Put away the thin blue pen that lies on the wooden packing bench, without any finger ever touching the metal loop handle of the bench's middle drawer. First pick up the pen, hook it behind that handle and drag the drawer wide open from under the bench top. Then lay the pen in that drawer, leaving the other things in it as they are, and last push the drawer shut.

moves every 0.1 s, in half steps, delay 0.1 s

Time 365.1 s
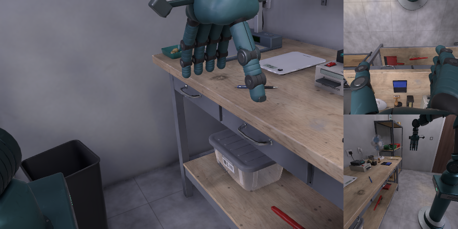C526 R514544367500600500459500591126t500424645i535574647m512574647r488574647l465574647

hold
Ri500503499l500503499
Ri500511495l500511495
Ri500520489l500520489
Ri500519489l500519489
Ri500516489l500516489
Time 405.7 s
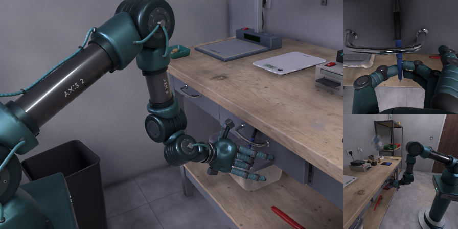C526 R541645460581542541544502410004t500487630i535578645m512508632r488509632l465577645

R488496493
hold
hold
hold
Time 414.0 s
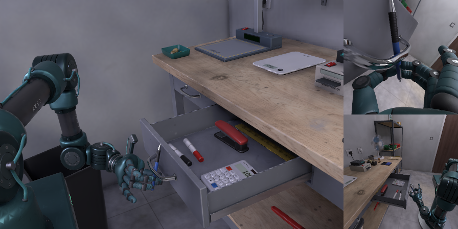C526 R468642431572500431438455435004t500485630i535578645m512506630r488507631l465577645

R468494489499508497500t500519484m500491494
R473494491501506498500
R481494494501504498500
R484494496
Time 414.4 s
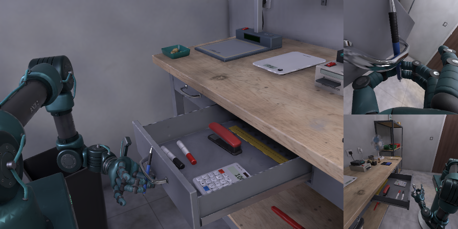C526 R463642429569497428434456439004t500485629i535578645m512506630r488507631l465577645

R489494500500502500500
Rt500518487m500489492r500487490
hold
hold
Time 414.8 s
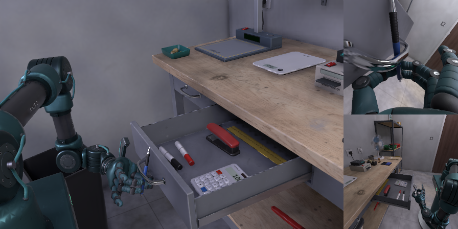C526 R463642428568497427433456440003t500485629i535578645m512506630r488507631l465577645

R497502501
R499514502
R497534501
R497552501t500517489r500488493
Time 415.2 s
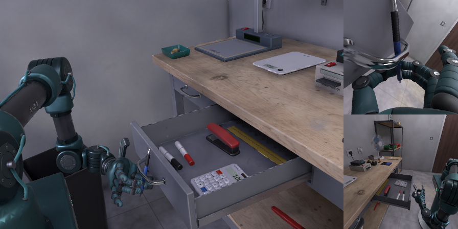C526 R462644429568497427433456440003t500486628i535578645m512507629r488507630l465577645

R491570501
R485580500
R470580498498500499500
R457568499497498501500
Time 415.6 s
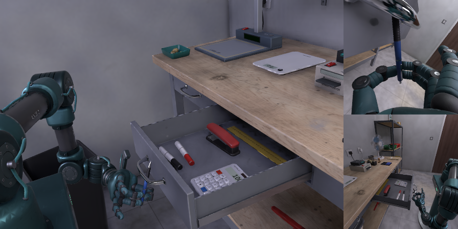C526 R460657429568497427433456440003t500486628i535578645m512507629r488507630l465577645

R433528509494492510500
R419482523491482522500
R428440533492474536500
R449418535495468543500
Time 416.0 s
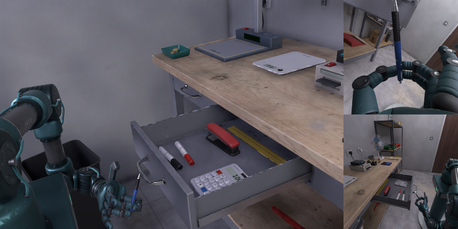C526 R447661431574499433442447438003t500486628i535578645m512507629r488507630l465577645

R472408532500470548500
R490410524506474548500
R506412518510480548500
R516416513513484547500
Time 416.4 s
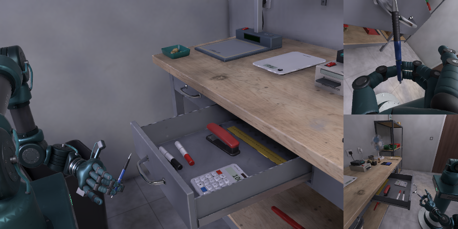C526 R443646437582521447471435430003t500486628i535578645m512507629r488507630l465577645

R524418510516484544500
R531418509518484544500
R538420507520484545500
R551424508520484545500
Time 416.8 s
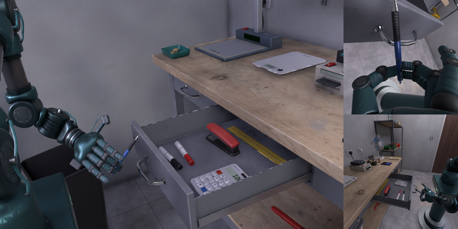C526 R446631439577550460499438421003t500486628i535578645m512507629r488507630l465577645

R560428508523482544500
R566432508523482542500
R569440505525482539500
R574448505524484536500t500516490m500487492
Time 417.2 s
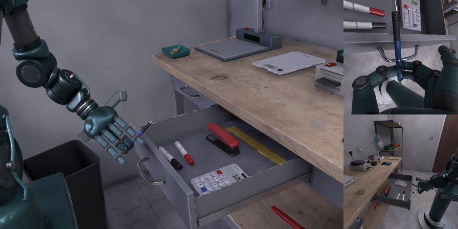C526 R458616441559578479528456414003t500486628i535578645m512507629r488507630l465577645

R576456504525484534500
R576462506524484532500
R576466504525484528500
R576468506526484526500
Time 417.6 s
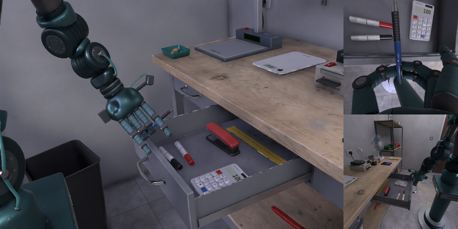C526 R473608443541591499545479413003t500486628i535578645m512507629r488507630l465577645

R570472503525484523500
R555478503518488518500
R536486502512492512500
R517494501
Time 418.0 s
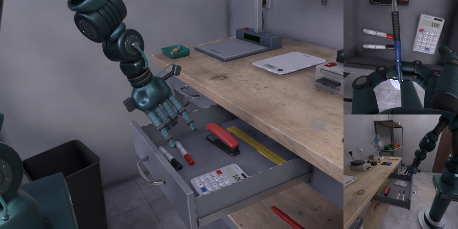C526 R484603443528595514554497416003t500486628i535578645m512507629r488507630l465577645

hold
hold
R502506501496494500500
R508510501493488501500
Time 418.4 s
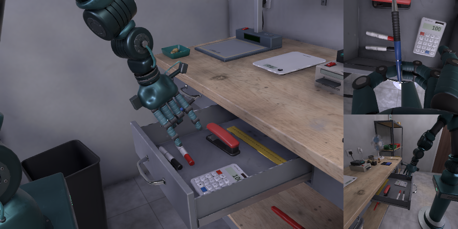C526 R486602444526595517555500417003t500486628i535578645m512507629r488507630l465577645

R517520505484478502500
R527530507478468502500
R537542511469456502500
R544548510464448502500
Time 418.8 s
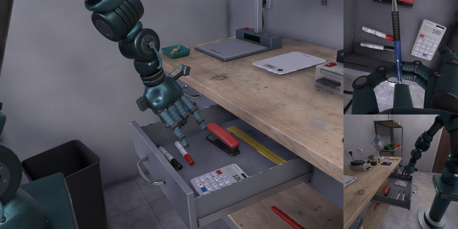C526 R490607445522597510569492428003t500486628i535578645m512507629r488507630l465577645

R546548510460442503500
R546546510460440503500
R546546510462442502500
R542548509466446503500m500486491
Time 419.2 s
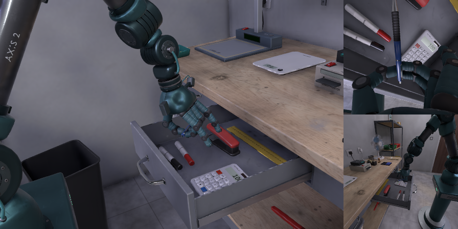C526 R499616446520598492590479463003t500486628i535578645m512507629r488507630l465577645

R534558508471456503500
R523568507478466502500
R514572504487478501500
R506568500494490500500
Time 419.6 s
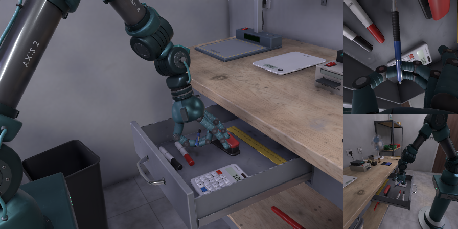C526 R504626447521596481597477491003t500486628i535578645m512507629r488507630l465577645

R502558501498496499500
R500550500
R500540500
R500532500
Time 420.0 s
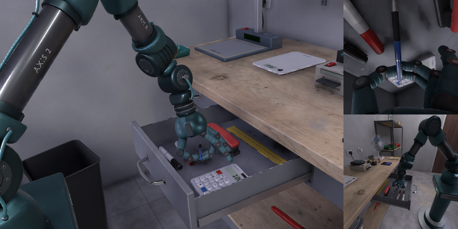C526 R505639447522595479597477497003t500486628i535578645m512507629r488507630l465577645

R500522500
R500512500
hold
R500502500
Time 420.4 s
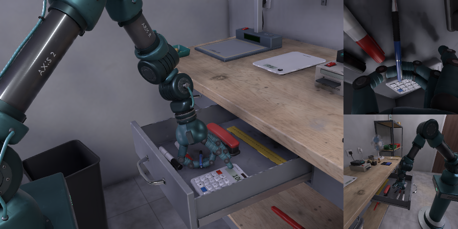C526 R505643447522595479597477497003t500486628i535578645m512507629r488507630l465577645

hold
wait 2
R500504500
R500508500t500512494m500489493r500491495
Rt500504498m500496498r500497498
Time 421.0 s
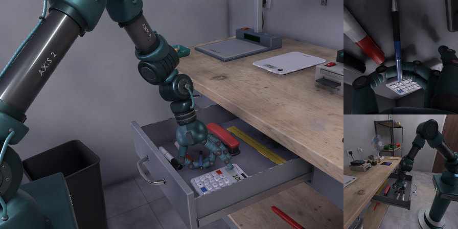C526 R505643447522595479597477497003t500486628i535578645m512507629r488507630l465577645

Rt500499500m500500501r500499500
Rm500501500r500500499
Rt500500499r500500499
Rt500500499m500501499r500501499
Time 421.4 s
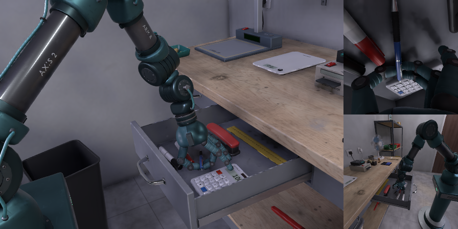C526 R505644447522595479597477497007t500484629i535578645m512508630r488509631l465577645

Rt500498499m500502499r500503499
Rt500493500i500508496m500509500r500509500l500508496
Rt500491501i500514493m500511501r500510500l500516491
Rt500495500i500514492m500508501r500507500l500517490
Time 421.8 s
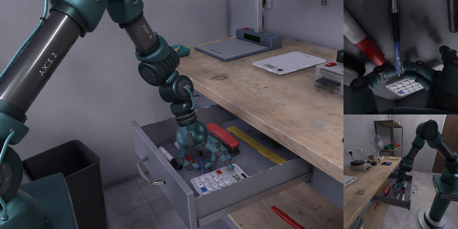C526 R505644447522595479597477497015t500481628i535582643m512514629r488514630l465581643

Rt500499500i500513491m500503501r500503500l500515490
Rt500501500i500512491l500510492
Rl500507494
Ri500505496
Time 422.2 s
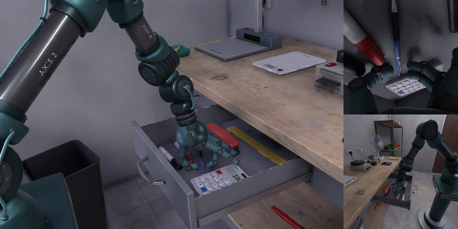C526 R505644447522595479597477497023t500478628i535600631m512519631r488519630l465600631

Ri500502498
hold
Ri500501499l500501499
hold
R500496500
R500488500
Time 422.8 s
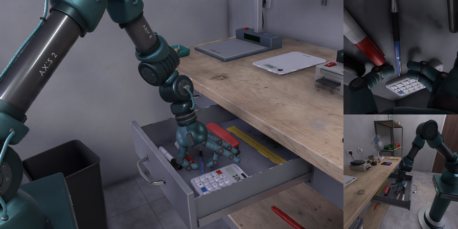C526 R505644447522595479597477497022t500478628i535602629m512519631r488519630l465602629

R500470500
R500450500
R495426502
R487404501
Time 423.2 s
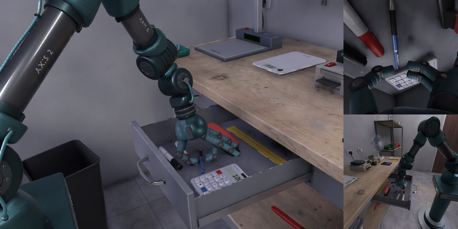C526 R505635447522595479597477497022t500478628i535602629m512519631r488519630l465602629

R465394501500496500500
R435398501501490498500
R403416503503486497500
R381442505506482496500
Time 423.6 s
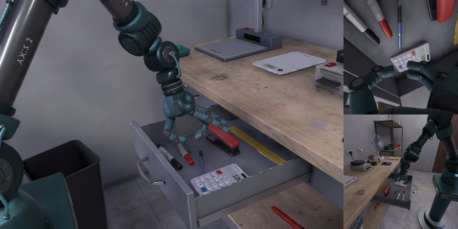C526 R494616448525595482597475502022t500478628i535602629m512519631r488519630l465602629

R368466505508478497500
R361482507508476497500
R361490507508476497500
R360498509510476498500
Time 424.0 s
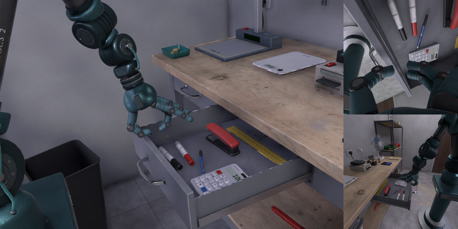C526 R468611449530595491595472515022t500478628i535602629m512519631r488519630l465602629

R362506509512476498500
R364518510512476498500
R371538513508476501500
R384562519507478505500
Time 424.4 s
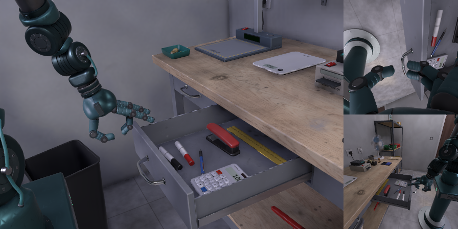C526 R444613451532595502591468527022t500478628i535602629m512519631r488519630l465602629

R406586523504480510500
R434604524504484512500
R465606522502488512500
R490596518502494510500
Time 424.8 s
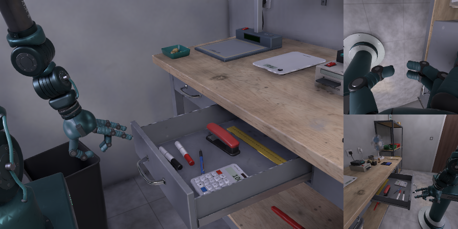C526 R427632456525596508589473538022t500478628i535602629m512519631r488519630l465602629

R505572513
R510548506
R509526504501498503500
R506512502
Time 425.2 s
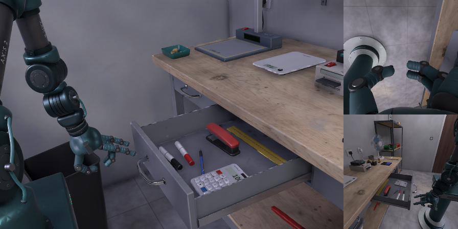C526 R428643458523597509589475539022t500478628i535602629m512519631r488519630l465602629

hold
hold
hold
R507498503
R515500506
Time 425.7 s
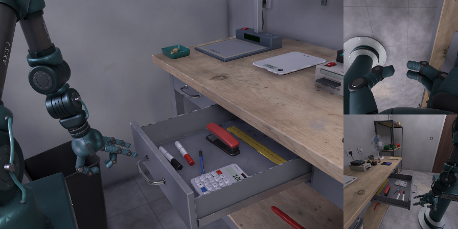C526 R428644458522597510589476539022t500478628i535602629m512519631r488519630l465602629

R522500509
R522500509
R524500510
R526502511501500498500
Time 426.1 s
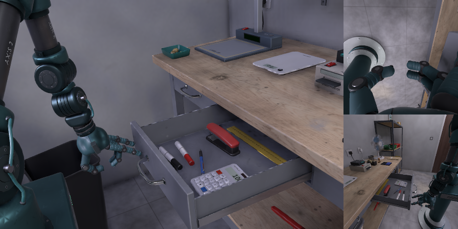C526 R432643460522597510589476539022t500478628i535601630m512519631r488519630l465601630

R536504517502500496500i500501500l500499501
R545506521502500496500i500502499
R556506526501502498500i500503497
R564508529501502498500i500505496
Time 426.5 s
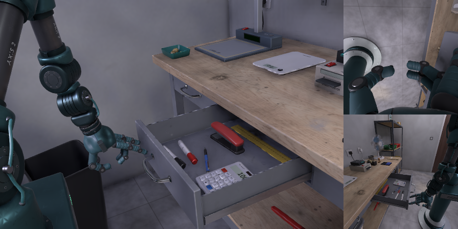C526 R439644463526596511588472539022t500478628i535597634m512519631r488519630l465598633

R575508533501500498500i500509492l500503498
R580510536502500496500i500508492l500504497
R588510539502500496500i500508492l500505496
R590508540502500494500i500508492l500506495
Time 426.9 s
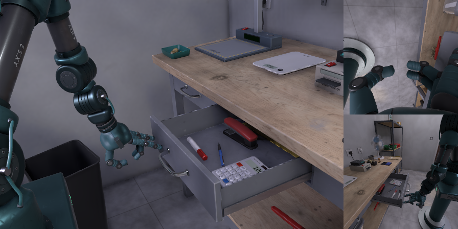C526 R453645469530594513586467538022t500478628i535598633m512519631r488519630l465598633

R592508540504500495500i500509491l500507494
R590508540504500495500l500508492
R592506540504500495500i500510490l500507493
R592506540502500494500l500510490
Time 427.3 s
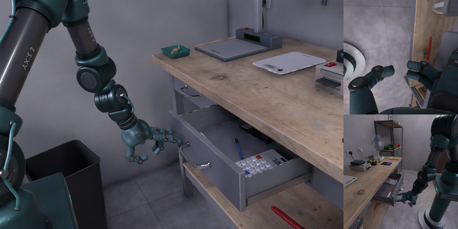C526 R469647476535593515585462538022t500478628i535599632m512519631r488519630l465599633

R593506541502502494500i500510490l500510491
R593506541502502494500i500510489
R592504540503500493500l500509491
R589502537505500493500i500509490l500509491
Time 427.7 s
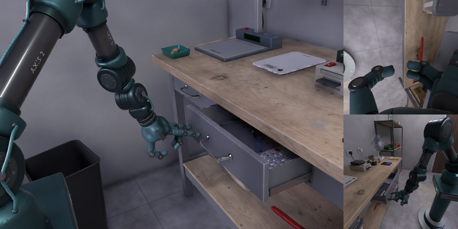C526 R483648482538591516583458537022t500478628i535600631m512519631r488519630l465601631

R582502537505500493500i500509489
R579502535i500509489
R571502532502500496500i500509489
R566498528502500496500i500509489l500509491
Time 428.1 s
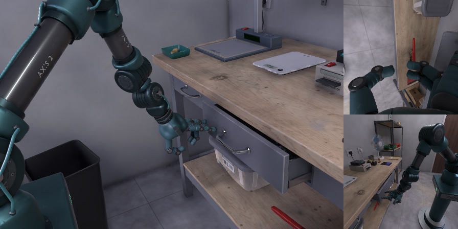C526 R497649488542589518581454536022t500478628i535602630m512519631r488519630l465601630

R558496527i500506492l500509491
R555496523i500506492
R549496523i500506492
R542496518i500506491
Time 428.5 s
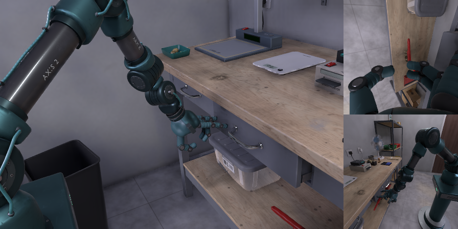C526 R507650493543588519580453536022t500478628i535602630m512519631r488519630l465601630

R537494515i500507490l500510490
R531494513i500508489
R526496511i500509488l500510489
R520498510i500509487l500509490
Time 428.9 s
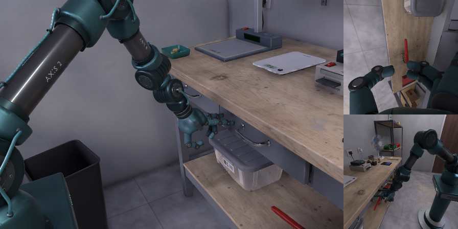C526 R512649495544588519580453536022t500478628i535604627m512519631r488519630l465604628

R516498509i500505494l500506493
R516496509i500501497l500504495
R518496510i500501497l500504495
R520498510i500502497l500505495
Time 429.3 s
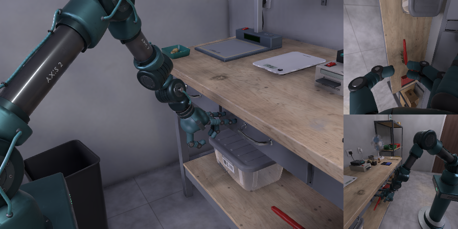C526 R514649496545587519580451535022t500478628i535605627m512519631r488519630l465605627

Ri500501497l500505495
Ri500501497
Ri500501497
Ri500501497l500507492
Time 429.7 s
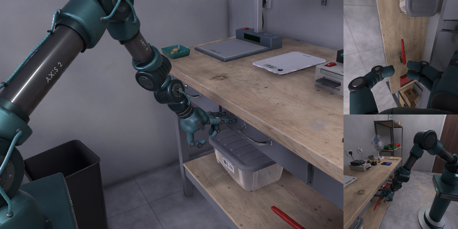C526 R514649496547586520579449534022t500478628i535601630m512519631r488519630l465602629

Ri500501496l500509491
R511502505i500502496l500509490
R504500502i500503495
R489500495t500497500i500505494m500504500r500504500l500509490
R468496484t500493500i500503497m500507500r500507500l500508491
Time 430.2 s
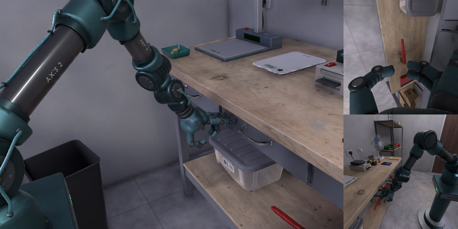C526 R514649496546586520579450534022t500478628i535601631m512519631r488519630l465604628

R440492473t500490501i500502498m500510500r500510500l500504496
R418484463t500491501m500508500l500498502
R412476461l500496504
R416466463i500502498l500495504
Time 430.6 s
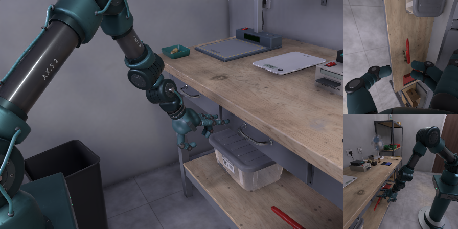C526 R504648491544588519580452536038t500471629i535600632m512528631r488528630l465607624

R426460469t500498500l500497503
R441458475
R460464481t500499500
R476474490
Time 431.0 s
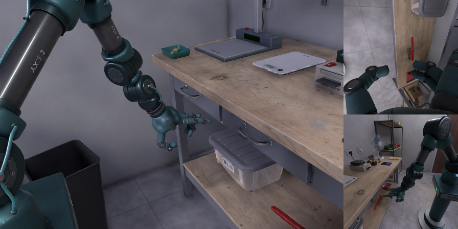C526 R489639485543588519580453536044t500468629i535599632m512530631r488530630l465603629

R489486495i500503498
hold
R498498499i500504497
hold
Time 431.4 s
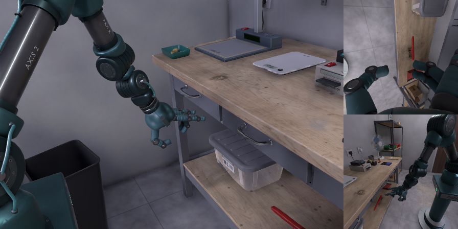C526 R487637484543588519581453536044t500468629i535600631m512530631r488530630l465603629

hold
hold
hold
hold
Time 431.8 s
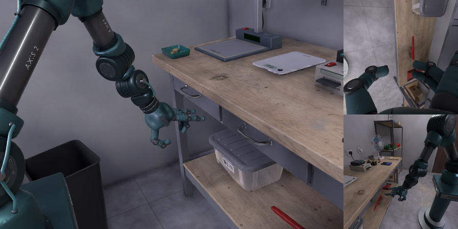C526 R487637484543588519581453536044t500468629i535601630m512530631r488530630l465603629

Ri500502498
hold
hold
hold
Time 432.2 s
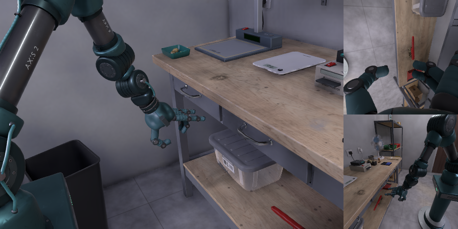C526 R487637484543588519581453536044t500468629i535601631m512530631r488530630l465603629

done
